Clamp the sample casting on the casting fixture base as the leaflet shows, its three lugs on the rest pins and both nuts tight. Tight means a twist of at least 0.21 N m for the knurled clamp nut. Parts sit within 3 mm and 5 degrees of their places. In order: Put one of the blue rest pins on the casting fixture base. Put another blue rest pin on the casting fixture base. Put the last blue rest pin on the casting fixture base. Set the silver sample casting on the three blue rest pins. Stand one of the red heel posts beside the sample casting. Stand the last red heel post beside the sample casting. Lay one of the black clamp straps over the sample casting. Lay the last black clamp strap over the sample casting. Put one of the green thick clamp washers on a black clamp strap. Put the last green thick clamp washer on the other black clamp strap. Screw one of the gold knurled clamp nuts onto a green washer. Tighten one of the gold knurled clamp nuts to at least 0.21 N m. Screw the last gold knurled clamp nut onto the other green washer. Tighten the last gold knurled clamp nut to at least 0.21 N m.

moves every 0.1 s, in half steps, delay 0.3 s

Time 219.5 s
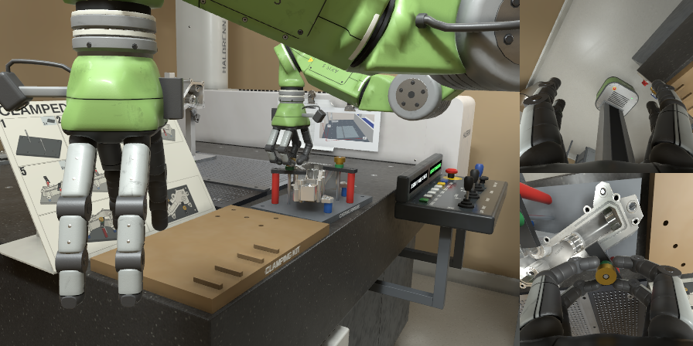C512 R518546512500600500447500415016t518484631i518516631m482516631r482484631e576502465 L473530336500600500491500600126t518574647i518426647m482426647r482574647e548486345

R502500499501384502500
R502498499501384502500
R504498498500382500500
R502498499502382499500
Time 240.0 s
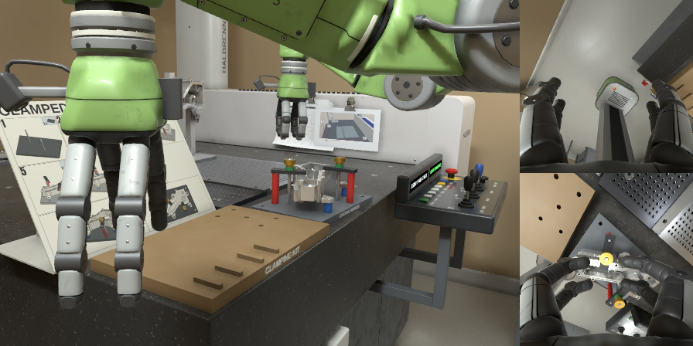C512 R517530512498600500491500600040t518472631i518528631m482528631r482472631e574496467 L473530336500600500491500600126t518574647i518426647m482426647r482574647e548487345

hold
hold
hold
hold
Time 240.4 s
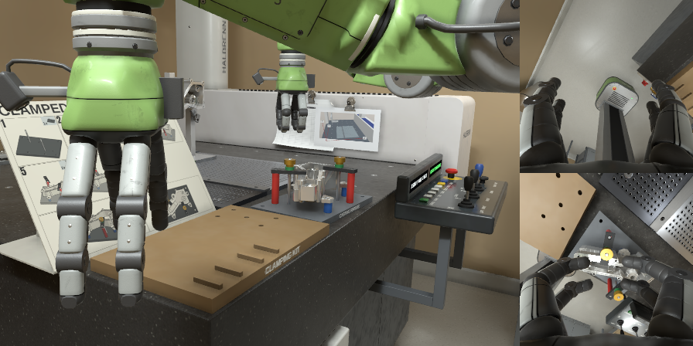C512 R517526512500600500491500600040t518472631i518528631m482528631r482472631e574492467 L473530336500600500491500600126t518574647i518426647m482426647r482574647e548487345

hold
hold
hold
hold
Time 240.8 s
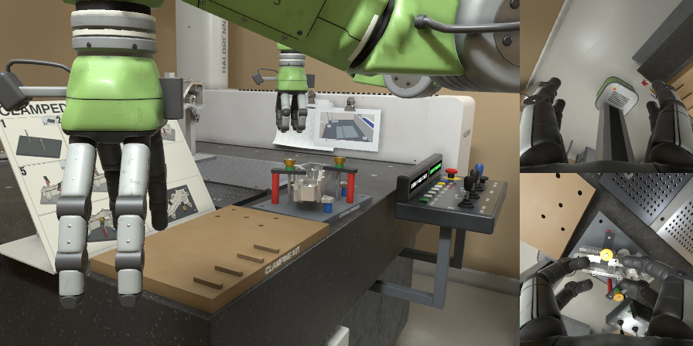C512 R517526512500600500491500600040t518472631i518528631m482528631r482472631e574492467 L473530336500600500491500600126t518574647i518426647m482426647r482574647e548487345

hold
hold
hold
hold
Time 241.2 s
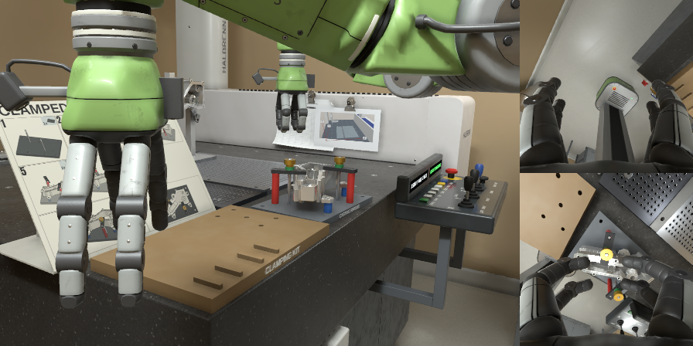C512 R517526512500600500491500600040t518472631i518528631m482528631r482472631e574492467 L473530336500600500491500600126t518574647i518426647m482426647r482574647e548487345

done
